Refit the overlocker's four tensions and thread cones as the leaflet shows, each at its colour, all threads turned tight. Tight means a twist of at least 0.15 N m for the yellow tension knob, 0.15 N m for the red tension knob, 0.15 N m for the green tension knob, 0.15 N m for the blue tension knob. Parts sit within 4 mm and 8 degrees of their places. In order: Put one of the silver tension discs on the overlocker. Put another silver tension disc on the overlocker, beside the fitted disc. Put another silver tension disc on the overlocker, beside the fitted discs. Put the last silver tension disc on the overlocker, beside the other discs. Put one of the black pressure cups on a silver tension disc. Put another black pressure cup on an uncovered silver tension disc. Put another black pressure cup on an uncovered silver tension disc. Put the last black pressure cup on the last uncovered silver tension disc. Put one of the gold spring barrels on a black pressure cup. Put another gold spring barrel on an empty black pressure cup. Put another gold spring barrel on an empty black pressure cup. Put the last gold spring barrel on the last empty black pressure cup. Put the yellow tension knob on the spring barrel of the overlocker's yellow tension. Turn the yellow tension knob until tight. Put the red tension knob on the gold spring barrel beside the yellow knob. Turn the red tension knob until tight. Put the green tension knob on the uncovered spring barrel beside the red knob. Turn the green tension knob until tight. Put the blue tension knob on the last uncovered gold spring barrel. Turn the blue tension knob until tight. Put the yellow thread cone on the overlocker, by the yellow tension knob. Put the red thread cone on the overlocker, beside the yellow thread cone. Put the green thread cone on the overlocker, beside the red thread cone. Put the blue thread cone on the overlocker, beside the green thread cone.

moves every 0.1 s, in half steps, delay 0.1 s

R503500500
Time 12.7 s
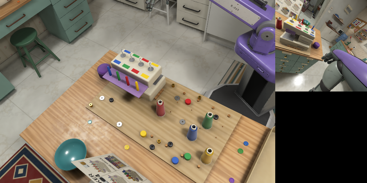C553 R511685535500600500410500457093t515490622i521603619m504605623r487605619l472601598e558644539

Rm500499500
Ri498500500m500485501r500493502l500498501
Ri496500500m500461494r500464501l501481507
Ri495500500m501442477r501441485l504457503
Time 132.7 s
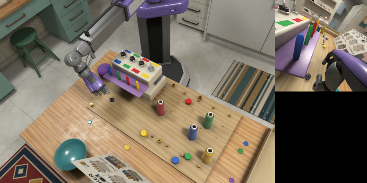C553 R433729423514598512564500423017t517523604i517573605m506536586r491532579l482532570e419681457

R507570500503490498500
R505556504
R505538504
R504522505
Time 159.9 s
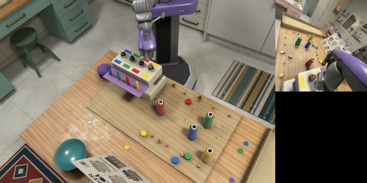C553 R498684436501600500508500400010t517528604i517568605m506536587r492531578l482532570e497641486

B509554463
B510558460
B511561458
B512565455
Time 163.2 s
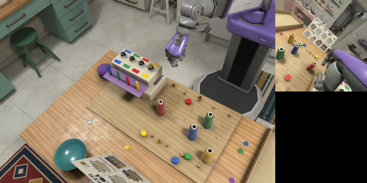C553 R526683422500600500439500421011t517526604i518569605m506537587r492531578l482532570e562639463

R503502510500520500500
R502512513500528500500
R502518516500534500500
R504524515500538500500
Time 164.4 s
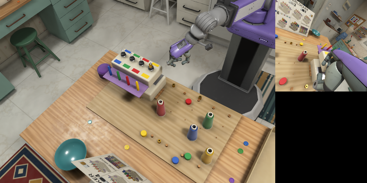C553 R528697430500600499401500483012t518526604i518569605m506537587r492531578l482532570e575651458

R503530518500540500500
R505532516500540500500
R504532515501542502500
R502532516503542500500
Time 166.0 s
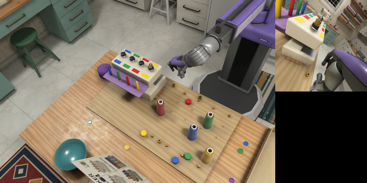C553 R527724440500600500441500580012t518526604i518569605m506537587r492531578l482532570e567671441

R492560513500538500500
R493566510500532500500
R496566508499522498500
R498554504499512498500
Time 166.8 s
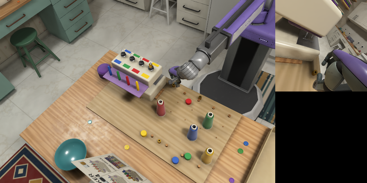C553 R525743442500600500465500594012t518526604i518569605m506537587r492531578l482532570e558688437

R501502502
hold
hold
hold
hold
hold
R500502503
hold
hold
R501502502
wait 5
R501518502
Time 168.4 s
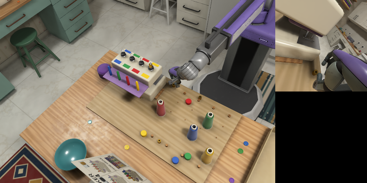C553 R525744442500600500465500594012t518526604i518569605m506537587r492531578l482532570e558689437

R501536502
R501544502
R500540503
R500530503
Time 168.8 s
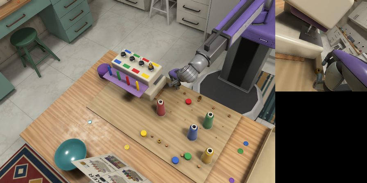C553 R525750442500600500465500594012t518526604i518569605m506537587r492531578l482532570e558695437

R501520502
R501510502
R501506502
hold
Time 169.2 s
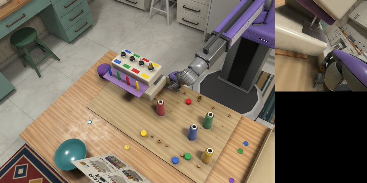C553 R525754442500600500465500594012t518526604i518569605m506537587r492531578l482532570e558697437

Rt500503500i500497500
Rt500505500i501495499
hold
Ri501495499
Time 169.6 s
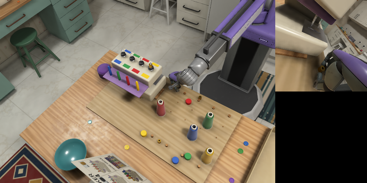C553 R525754442500600500465500594007t518529604i518566605m506537587r492531578l482532570e558697437

Rt500502500i500496500
Rt500502500i500496500
Rt500502500i500496499
Rt500500499i500499500
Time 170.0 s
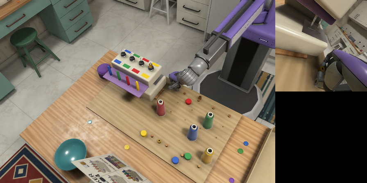C553 R525754442500600500465500594002t518532604i518562605m506537587r492531578l482532570e558697437

Rt500501499i500497499m500499499r500500499l501500499
Rt501504498i501495498m500498496r500499496l501499496
Rt500506498i501494497l502499496
Rm500498496r500499496l502499496
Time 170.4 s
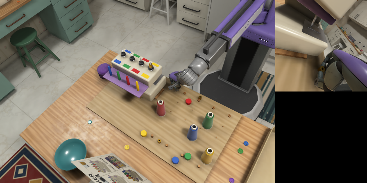C553 R525754442500600500465500594001t518532604i519560605m506535585r492531576l482532568e558697437

Rt500507497i501493496m500498496r500499496l502500496
Rm500498496r500499496l501499496
Rm500499496r500499496l501499496
Rm500499496r500499496l500499496
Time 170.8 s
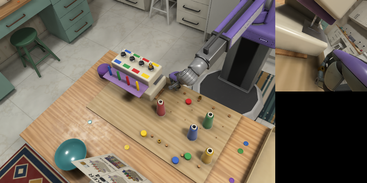C553 R525754442500600500465500594000t517534604i519560604m507533580r492530572l484531563e558697437

Rm500499496r500499496
Rm500499496r500499496l500500497
Rm500499496r500499496
Rt501505497m500499496r500500496l500501498
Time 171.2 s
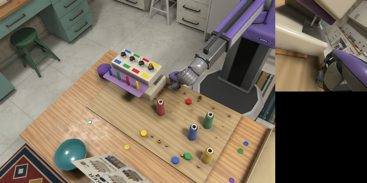C553 R525754442500600500465500594000t517534604i519560604m507532574r492528567l483530558e558697437

hold
R500494503m500500497r500500497
R500482503
R500464503
R500448503m500501498r500501498
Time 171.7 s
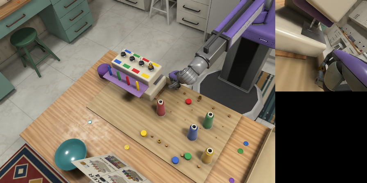C553 R525750442500600500465500594000t518534604i519560604m507532571r492528565l483531557e558694437

R500430503503498500500
R496414505503496500500
R493402508500490500500
R487394512499486498500
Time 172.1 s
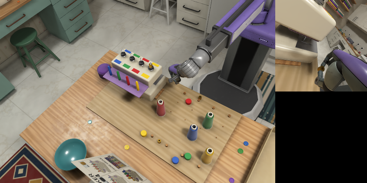C553 R524734443500600500462500593000t518534604i519560604m507532570r492529564l483531557e558680438

R480394517500478500500
R470398520500472500500
R463410520500466500500
R456422518500462500500
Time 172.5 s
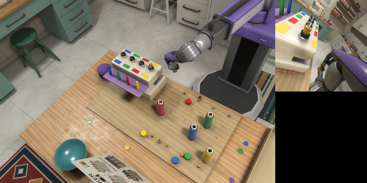C553 R519714446501600500446500584000t518534604i519560604m507532570r492529564l483531557e558664444

R450430513500460503500
R446436508500460503500
R441442504500462500500
R437448502500462500500
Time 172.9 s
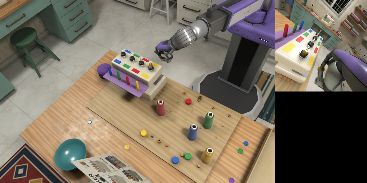C553 R508700448501600500425500567000t518534604i519560604m507532570r492529564l483531557e553653450

R434452499498462501500
R433454497500460503500
R432456496498462501500
R432462496498462501500
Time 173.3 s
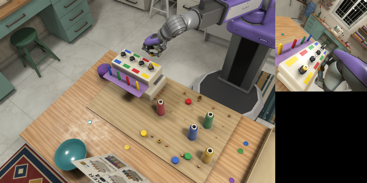C553 R495691447501600501410501544000t518534604i519560604m507532570r492529564l483531557e544644454

R438478497498466501500
R449496498498472501500
R467516500498482501500
R487526500
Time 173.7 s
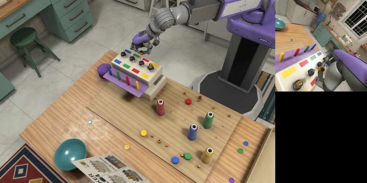C553 R484689446501600500403501526000t518534604i519560604m507532570r492529564l483531557e535642457

R498524501
R502516503
hold
hold
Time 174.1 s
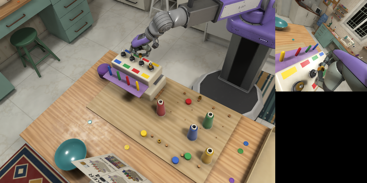C553 R484692446500600500403500525000t518534604i519560604m507532570r492529564l483531557e535645458

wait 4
R501508502
R501514502
R501514502
R501510502
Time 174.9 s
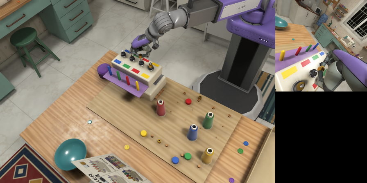C553 R484694446500600500403500525000t518534604i519560604m507532570r492529564l483531557e535647458

R500508503t500506496i501493497
R500508503
hold
hold
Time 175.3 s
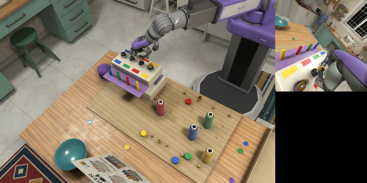C553 R484695446500600500403500525000t517534604i518561605m507532570r492529564l483531557e535648458

hold
R501516502
R501530502
R501530502
